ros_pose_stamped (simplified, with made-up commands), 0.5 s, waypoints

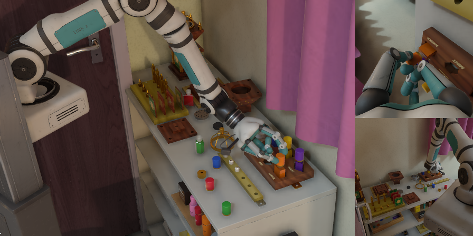R 490 -530 85, 10 -84 -53, 93 27 -26, 19, tips 0 -16 146, -22 7 87, -9 -14 111, -11 17 149, -39 -13 146. Base. Camera -594 -1286 1115, 57 61 -55, 69 -72 -8
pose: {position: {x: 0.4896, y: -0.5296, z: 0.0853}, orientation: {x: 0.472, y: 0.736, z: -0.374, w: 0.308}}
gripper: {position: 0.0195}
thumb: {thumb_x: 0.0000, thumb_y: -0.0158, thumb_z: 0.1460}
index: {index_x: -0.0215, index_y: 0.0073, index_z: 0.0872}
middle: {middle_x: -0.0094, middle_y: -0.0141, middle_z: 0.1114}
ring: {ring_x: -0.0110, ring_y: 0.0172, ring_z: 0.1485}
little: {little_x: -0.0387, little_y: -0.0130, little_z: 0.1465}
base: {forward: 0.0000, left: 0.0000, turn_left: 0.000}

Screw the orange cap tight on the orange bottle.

pose: {position: {x: 0.4936, y: -0.5303, z: 0.0842}, orientation: {x: 0.625, y: 0.613, z: -0.434, w: 0.215}}
gripper: {position: 0.0049}
thumb: {thumb_x: 0.0000, thumb_y: -0.0025, thumb_z: 0.1381}
index: {index_x: -0.0201, index_y: 0.0066, index_z: 0.0934}
middle: {middle_x: -0.0115, middle_y: -0.0164, middle_z: 0.1048}
ring: {ring_x: -0.0014, ring_y: -0.0005, ring_z: 0.1385}
little: {little_x: -0.0386, little_y: -0.0130, little_z: 0.1464}
